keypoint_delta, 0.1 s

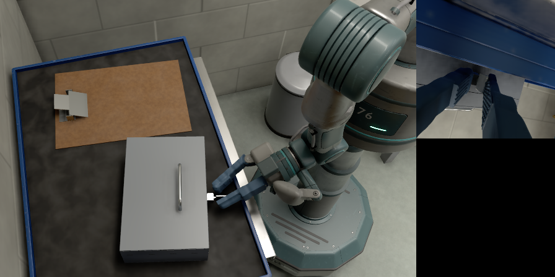R 63 875 383, -85 32 -41, 43 0 -90, 20. Camera 908, 3 85 52, 100 -4 0

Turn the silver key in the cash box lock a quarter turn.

R500500500508501482491501518
